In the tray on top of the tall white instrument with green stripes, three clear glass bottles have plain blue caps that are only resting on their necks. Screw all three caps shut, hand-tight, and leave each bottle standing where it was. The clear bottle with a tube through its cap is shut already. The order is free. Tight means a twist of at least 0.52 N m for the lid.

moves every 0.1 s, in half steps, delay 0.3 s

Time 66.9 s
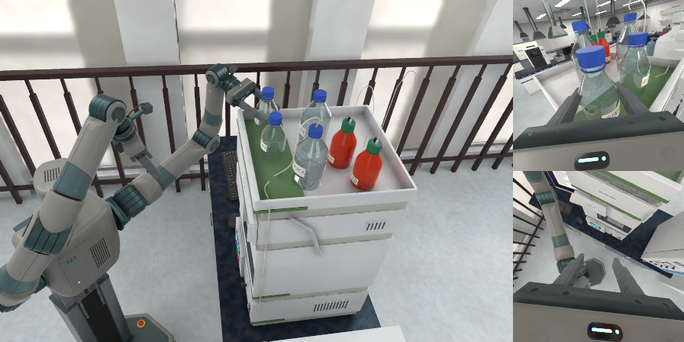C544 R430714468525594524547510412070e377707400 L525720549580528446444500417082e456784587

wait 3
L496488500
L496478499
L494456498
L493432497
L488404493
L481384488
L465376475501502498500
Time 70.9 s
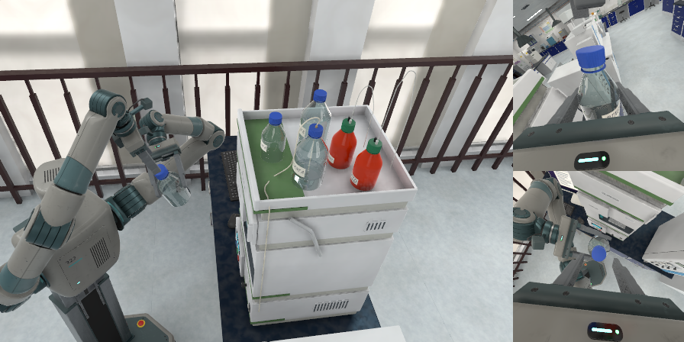C544 R429713473525594524547510412070e376706404 L440747474534541415407530478082e462771579

R510538508e503504486
R517562511499500502500e513510477
R519572512
R515564512
R508548512
R502528507
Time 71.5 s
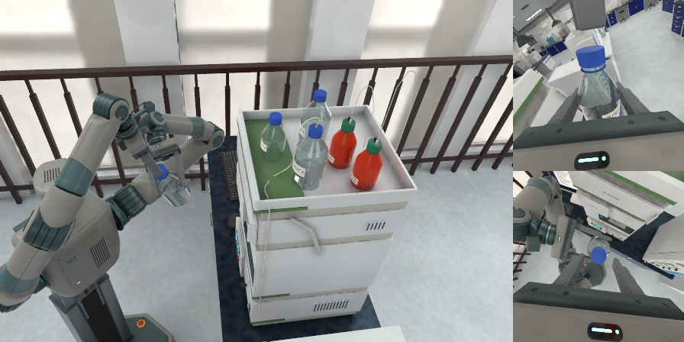C544 R431718474525594523547509412070e376707402 L440747474534542415407530478082e462771579

hold
hold
R494498500501500498460
R496498499501500498460
R496498499500500500460
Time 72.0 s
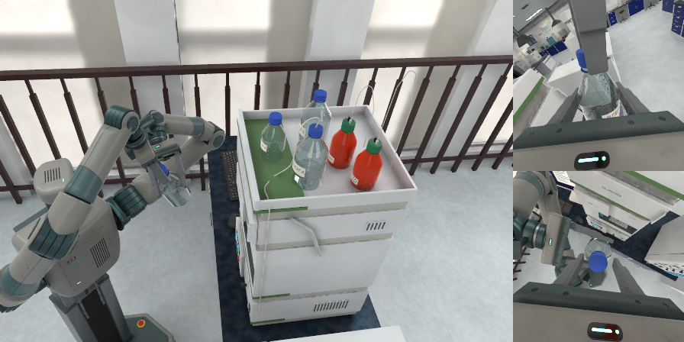C544 R434727476524594523547510412070e380709399 L440747474534542415407529478082e462771579

hold
hold
R494498500500500500461
hold
hold
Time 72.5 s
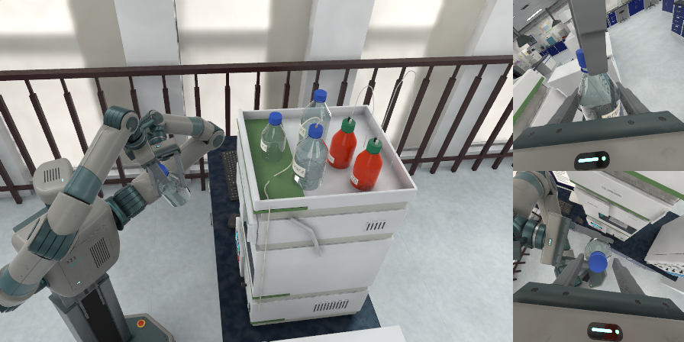C544 R434727476524594523547510412067e380709398 L440747474534542415407530478082e462771579

R494498498500504500500
R496498499505522504500
R496498499511546511500
R496498500520582519500
R494498500528612526500e469478507
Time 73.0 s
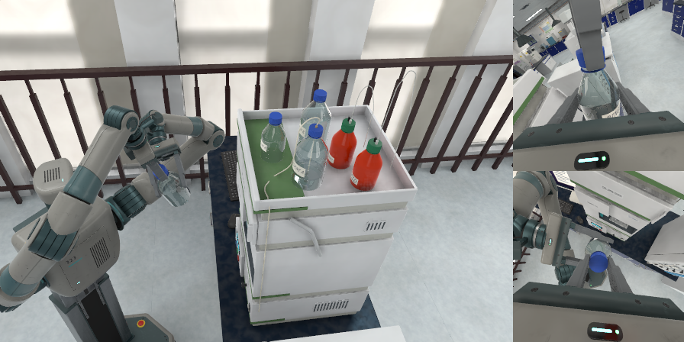C544 R433727476524594523547510412041e380709398 L440747474534542416407530478082e462771579

R494498500533630530500
R494498498536638534500
R494498498536642534500e459474516
R496498499536642534500
R496498499536642534500
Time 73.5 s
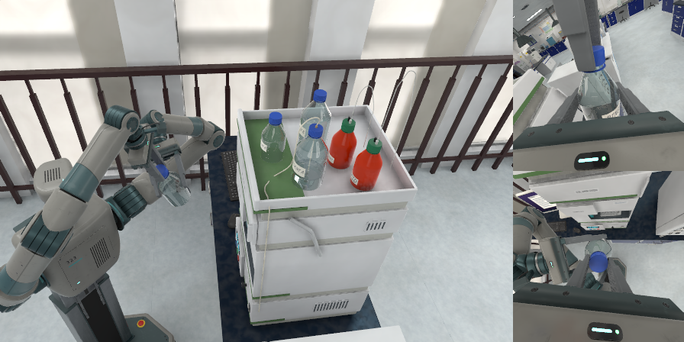C544 R434727476524594523493526404041e376706399 L440747474534541415407530478082e462771579

R496498500535638531500e456474524
R496496499528614526500
R496496499520586519500
R494496498515562512500
R494498498497486497500
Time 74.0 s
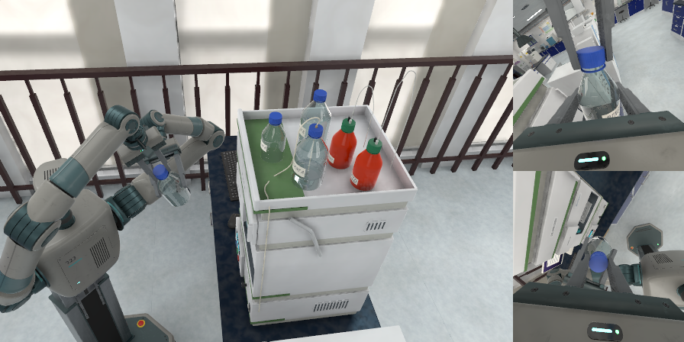C544 R433728476523594524413531461041e368701401 L440747474534541415407530478082e462771579

hold
hold
R496498499
hold
R493498502500504500500
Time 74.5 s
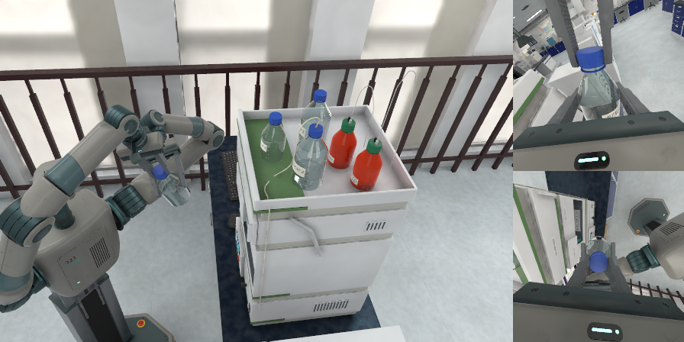C544 R433728476523594524404526488041e366700403 L440747474534541415407530478082e462771579

R494498500503518503500
R494498500508534507500e487492512
R494498498514554514500
R494498498517570517500
R494498498519580518500
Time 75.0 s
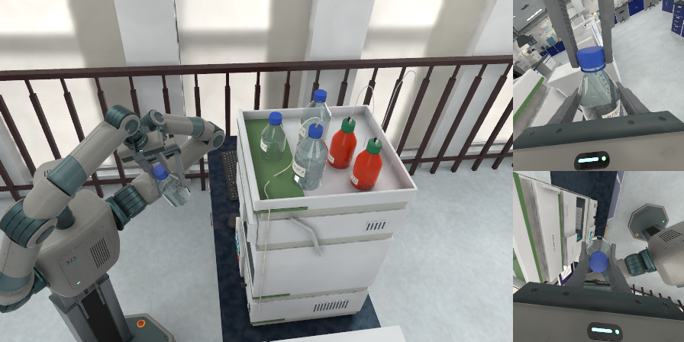C544 R433728476523594524405527485041e366700403 L440747474533541415407530478082e462771579

R494498500520582521500e490496513
R494498500520582521500
R496498499520582521500e503502508
R496498499520584521500e502500507
R496498499520584521500e509504504
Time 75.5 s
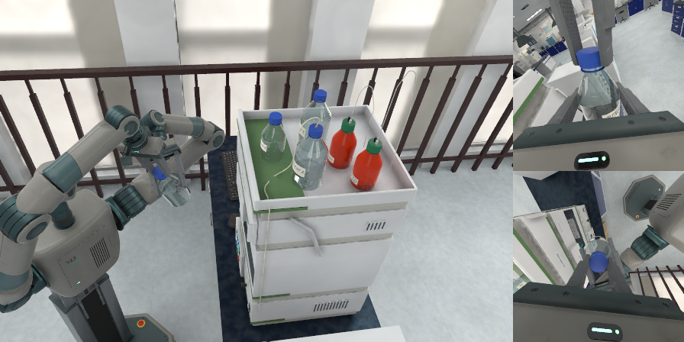C544 R433728476523594524406515531041e362698405 L440747474533541415407530478082e462771579

R494498498520584521500
R494498498520584521500e501502509
R494496498520584521500e503502508
R494496500520584521500e506502507
R494496498520582521500e509504504
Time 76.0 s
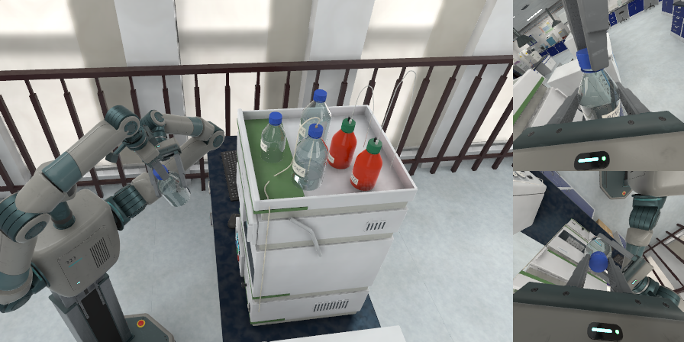C544 R434728476523594525438495578041e362698405 L440747474533541415407529478082e462771579

R494498498520582521500
R494498498520582521500e505502509
R494496498519584523500
R493496497519584523500e510504506
R494496498519584523500e508502507
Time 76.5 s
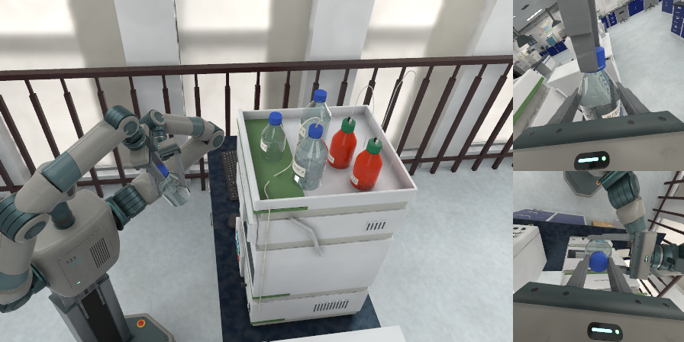C544 R434728476523594525492477597041e361698405 L440747474533542415407529478082e462771579

R494498498519584523500
R494498498519584523500e506502507
R493498497519584523500
R493496497519582523500e511506504
R494496498519584523500e509504506
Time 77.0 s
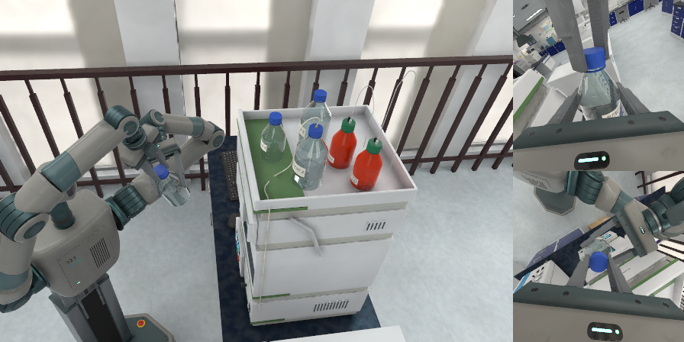C544 R433728476524594525544467584041e361698405 L440747474533541415407529478082e462771579

R494498500500498500500e505502504 L496496500500500500500
R496500499494474493500 L496498499
R494500500
hold
hold
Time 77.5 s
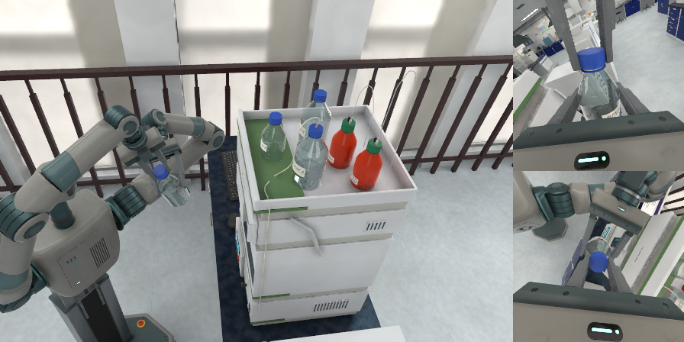C544 R434728476524594524584467544041e361698405 L440747474531542415406528480082e462771579

R494498500498498499500
R496498500499504502500e513508501 L494498500
R494498500501508503500e515508500
R494498498503510503500
R494498498503510503500
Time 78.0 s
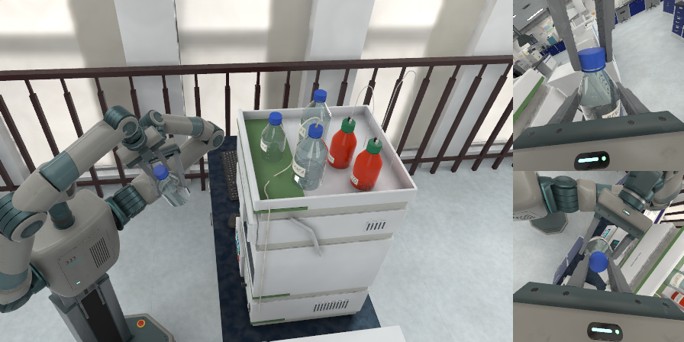C544 R433728476524594525576466555041e360697405 L440747474534541415407529477082e462771579

R494498498503510503500
hold
L496496500499494497500
hold
hold
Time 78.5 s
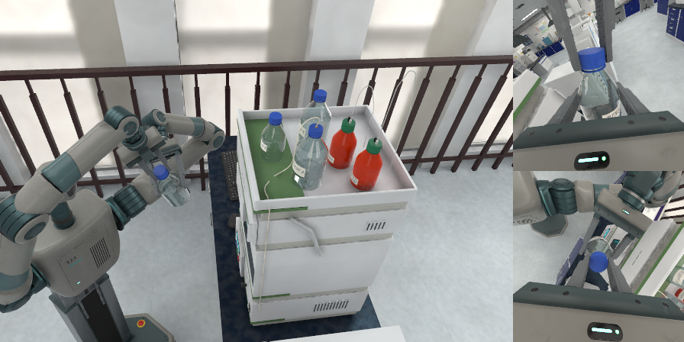C544 R434728476524594525579466551041e361698404 L440747474530542415406528481082e462772579

L498498499500494496500
hold
R494498498501506503529
R494498500 L496496500
L494496500
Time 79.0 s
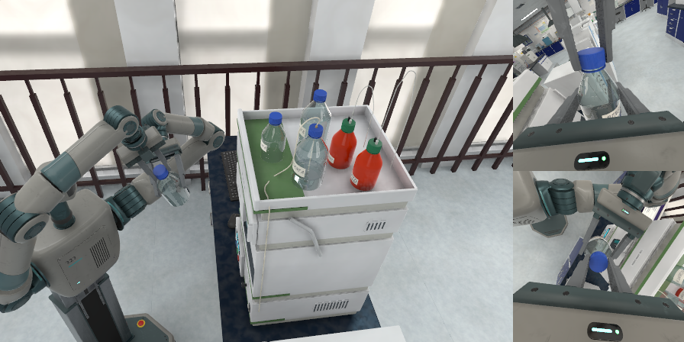C544 R434728476524594524579466551041e361698404 L440747474530542415406528480082e462772579

L494496500500500500500
R493492497
R490478494
R485458488 L499492504
R480438481 L502482512
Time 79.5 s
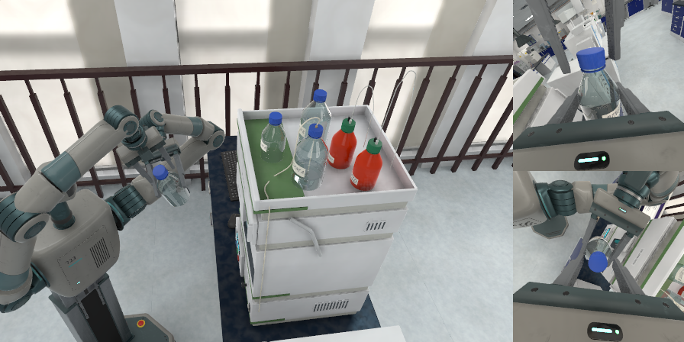C544 R433728476524594524581467549070e361698405 L440747474533542415407529478082e462771579

R477430476500500500533 L512464524498496499500
R479436470 L523442539496492500500
R484452470500500500540 L536420555493488502500
R490472472500500500525 L550404569492484503500
R494486478 L562396578490480503500
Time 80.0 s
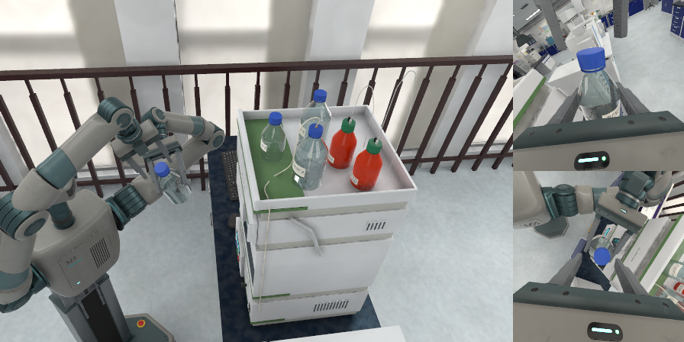C544 R431718473523594524581467549096e361697406 L441744476533542415407529477082e462771579

R495494485 L571394582490478504500
L576398584488476504500e494484500
L581402588488474504500
L587408590486472503500
L593412591486470503500
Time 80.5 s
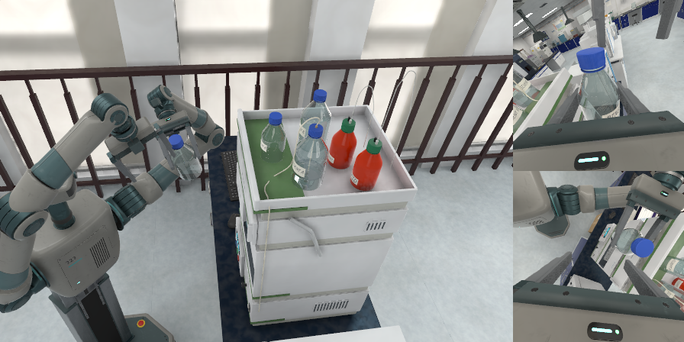C544 R430714469523594525581467549128e360697406 L453725490542538417409525466082e462768578

L598418588485468505500
L603424588485468505500
L607428588485468505500
L609434588488468504500e498484495
L612436587488468504500e498480493
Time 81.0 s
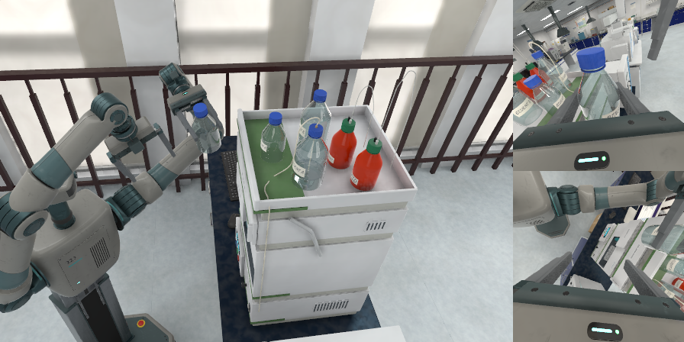C544 R430714469523594524581467549128e360697406 L472708508555532423417518448082e461764577

L614440588490468504500e497478492
L614444588490470504500
L615452589490472504500
L615464589490474504500
L617484589490474504500
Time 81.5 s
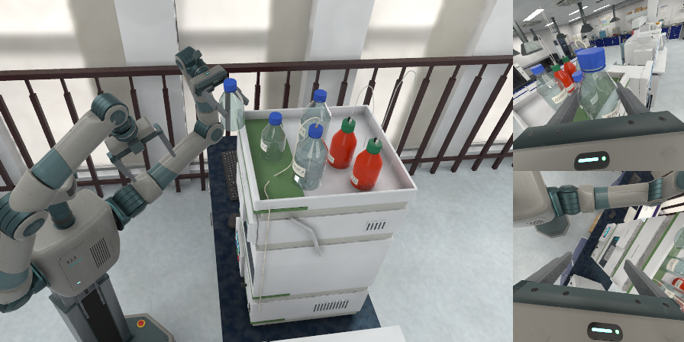C544 R430714469523594524581467548128e360697406 L495696526569529433428509431082e461760575

L608518581492478503500
L587556569495482502500
L560576550497488501500
L533572530497492501500
L511550515
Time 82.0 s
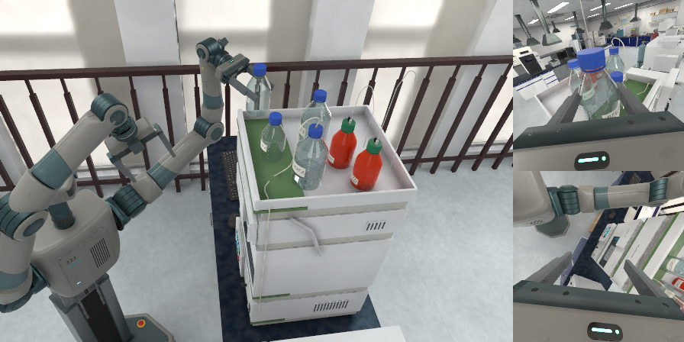C544 R430714469523594524581467548128e360697406 L516692542577528442439502421082e461757573

L499526504
hold
hold
L494496498
hold
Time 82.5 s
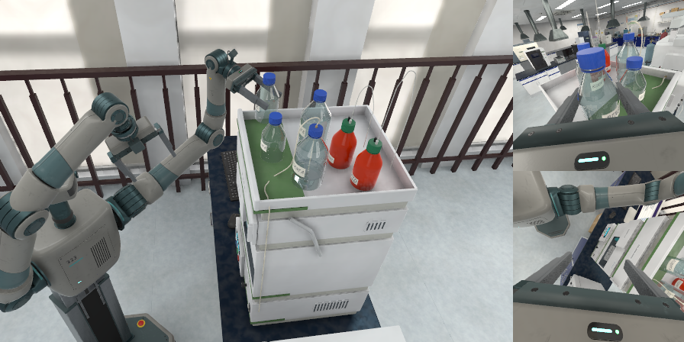C544 R430714469523594524581467549128e360697406 L525705549580527446444500417082e461770579

hold
hold
hold
R492498499 L494494500
hold
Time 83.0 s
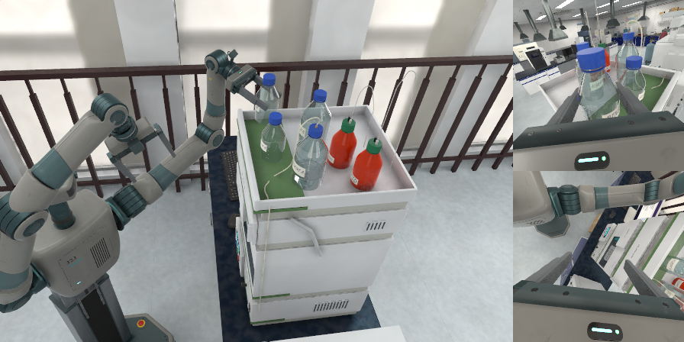C544 R430714469523594524581467548128e360697406 L525705548580528446444500417082e461770579

hold
hold
R496500500
hold
L494498500
L494510500
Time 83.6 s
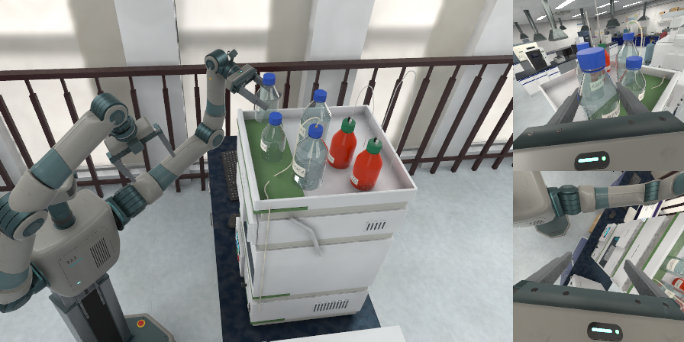C544 R430713469523594524581467548128e360697406 L525705549580528446444500417082e461770579

L494528500
L495546502
L497558503
L497560503
L496552500
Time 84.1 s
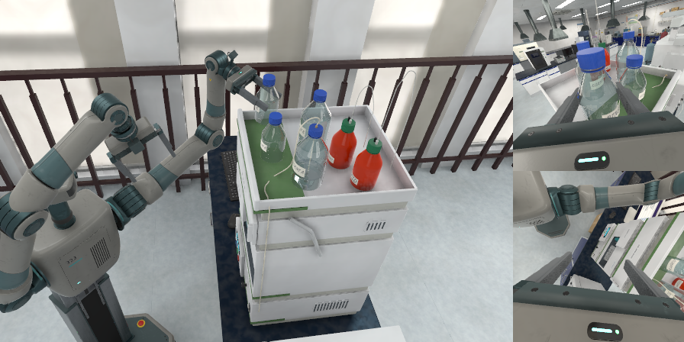C544 R430714469523594524581467549128e360697406 L525706549580528446444500417082e461772580

L494538500
L493524497
L493512497
L494506498500500500527
hold
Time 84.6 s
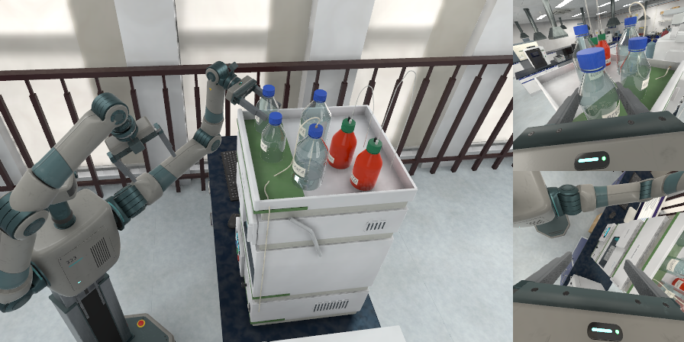C544 R430714469523594524581467549128e360697406 L526718549580527446444500417082e457783586

hold
hold
hold
hold
hold
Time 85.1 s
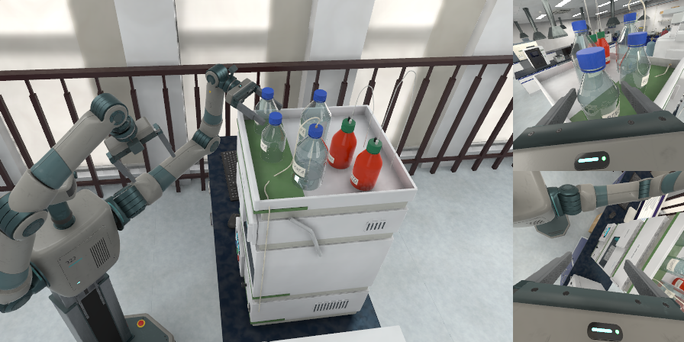C544 R430714469523594524581467548128e360697406 L525720549580527446444500417109e456785587

hold
hold
hold
L494496498
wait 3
L483494506
L468488515
L444478534
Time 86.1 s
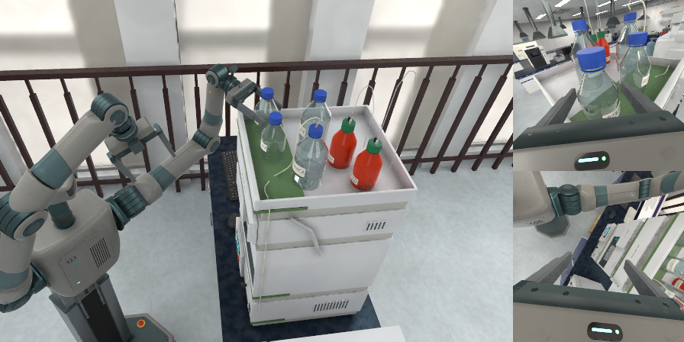C544 R430714469523594524581467549128e360697406 L525720549580527446444500417109e456784587

L423472547500500500503
L414470554
L417472551502500501516
L434476541
L453482527e496482500
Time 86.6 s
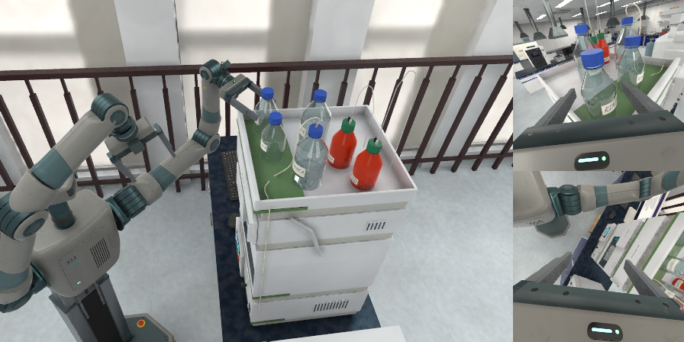C544 R430714469523594524581467549128e360697406 L519718553580527446444500417112e456783587

L473490515e495490502
L485494505500500500500
hold
hold
hold
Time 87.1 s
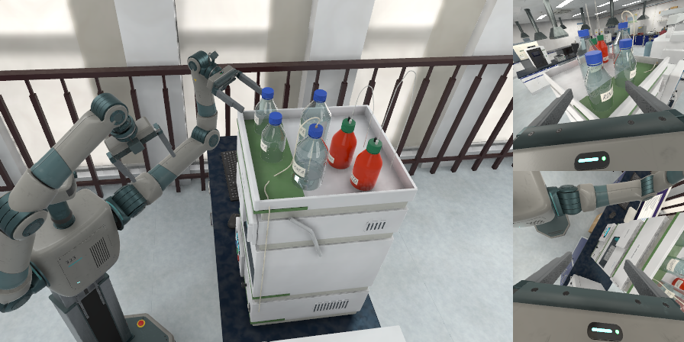C544 R430714469523594524581467548128e360697406 L507714561580528446444500417128e456779586

hold
hold
hold
hold
hold
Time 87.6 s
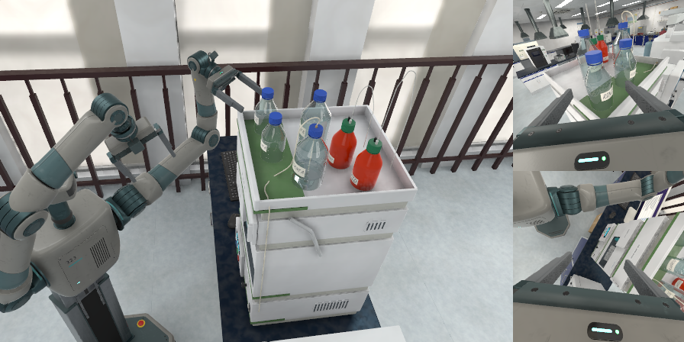C544 R430714469523594524581467549128e360697406 L507714561580528446444500417128e456778586

hold
hold
hold
hold
hold
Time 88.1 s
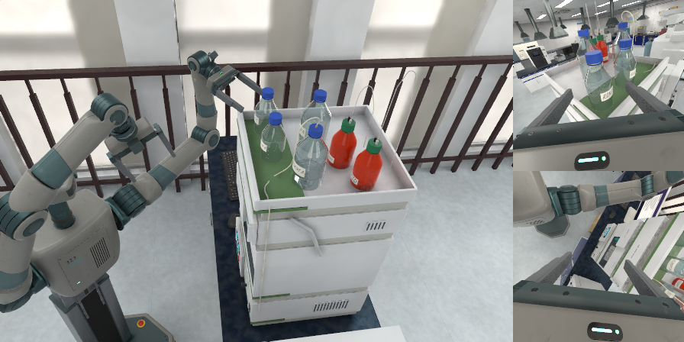C544 R430714469523594524581467549128e360697406 L507714561580528446444500417128e456778586

done
